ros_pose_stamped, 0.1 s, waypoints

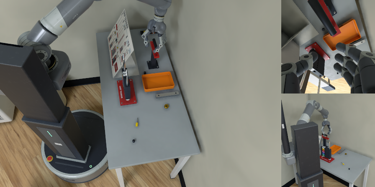R 433 -509 1009, -25 7 -96, -28 -96 0, 43, tips 0 -39 176, 30 27 178, 0 27 178, -30 27 178. Base. Camera -561 -576 1981, 54 7 -84, 17 -99 3
pose: {position: {x: 0.4328, y: -0.5094, z: 1.0092}, orientation: {x: -0.981, y: 0.140, z: 0.132, w: 0.019}}
gripper: {position: 0.0431}
thumb: {thumb_x: 0.0000, thumb_y: -0.0390, thumb_z: 0.1759}
index: {index_x: 0.0303, index_y: 0.0275, index_z: 0.1780}
middle: {middle_x: 0.0000, middle_y: 0.0274, middle_z: 0.1781}
ring: {ring_x: -0.0303, ring_y: 0.0270, ring_z: 0.1779}
base: {forward: 0.0000, left: 0.0000, turn_left: 0.000}

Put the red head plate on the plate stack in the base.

pose: {position: {x: 0.4641, y: -0.5141, z: 1.0192}, orientation: {x: -0.994, y: 0.058, z: 0.094, w: 0.008}}
gripper: {position: 0.0318}
thumb: {thumb_x: 0.0000, thumb_y: -0.0296, thumb_z: 0.1740}
index: {index_x: 0.0303, index_y: 0.0223, index_z: 0.1770}
middle: {middle_x: 0.0000, middle_y: 0.0215, middle_z: 0.1771}
ring: {ring_x: -0.0303, ring_y: 0.0222, ring_z: 0.1769}
